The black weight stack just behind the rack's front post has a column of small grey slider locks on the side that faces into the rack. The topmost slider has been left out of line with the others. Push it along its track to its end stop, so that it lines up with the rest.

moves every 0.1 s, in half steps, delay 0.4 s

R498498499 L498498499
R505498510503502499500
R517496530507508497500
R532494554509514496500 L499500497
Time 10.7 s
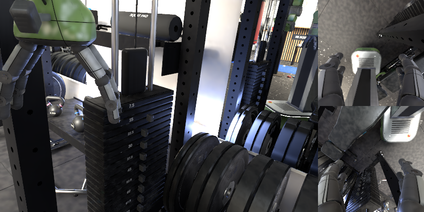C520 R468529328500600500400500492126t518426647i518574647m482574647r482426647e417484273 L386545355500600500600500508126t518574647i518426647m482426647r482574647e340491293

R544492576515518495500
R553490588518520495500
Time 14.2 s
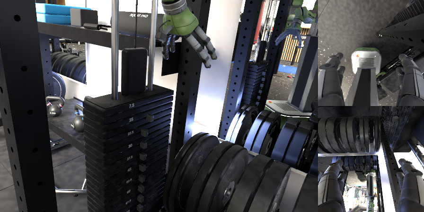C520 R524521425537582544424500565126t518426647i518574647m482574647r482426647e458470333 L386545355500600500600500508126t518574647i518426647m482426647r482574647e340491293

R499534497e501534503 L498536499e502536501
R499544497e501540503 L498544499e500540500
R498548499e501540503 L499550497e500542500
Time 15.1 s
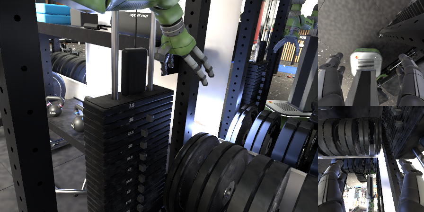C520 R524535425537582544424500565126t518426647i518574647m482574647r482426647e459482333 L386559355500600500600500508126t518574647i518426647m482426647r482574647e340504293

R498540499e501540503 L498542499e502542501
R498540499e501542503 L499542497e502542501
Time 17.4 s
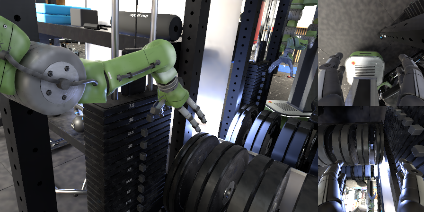C520 R524571425537582544424500565126t518426647i518574647m482574647r482426647e459519333 L386595355500600500600500508126t518574647i518426647m482426647r482574647e340541293

R479504499
R481500488
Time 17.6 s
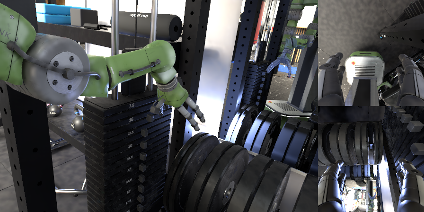C520 R524572429537582544424500565126t518426647i518574647m482574647r482426647e460516337 L386595355500600500600500508126t518574647i518426647m482426647r482574647e340541293

R482498484
R481500481
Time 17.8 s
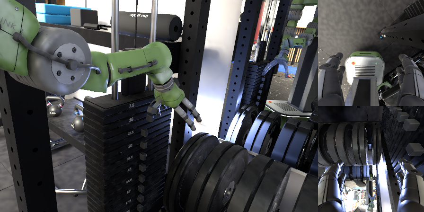C520 R521574433537582543424500565126t518426647i518574647m482574647r482426647e459514339 L386595355500600500600500508126t518574647i518426647m482426647r482574647e340541293

R482500479
R483500478
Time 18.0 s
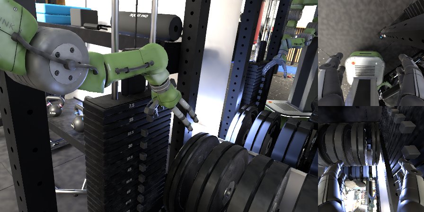C520 R519575433537582543424500565126t518426647i518574647m482574647r482426647e458515339 L386595355500600500600500508126t518574647i518426647m482426647r482574647e340541293

R482498479
R486498484
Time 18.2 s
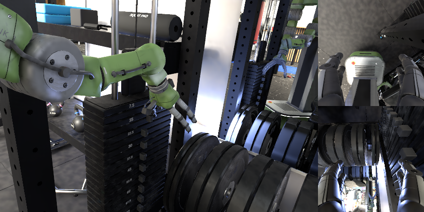C520 R518575432537582544424500565126t518426647i518573647m482574647r482426647e456517337 L386595355500600500600500508126t518574647i518426647m482426647r482574647e340541293

R490498489
R492500490498498499500i500502499
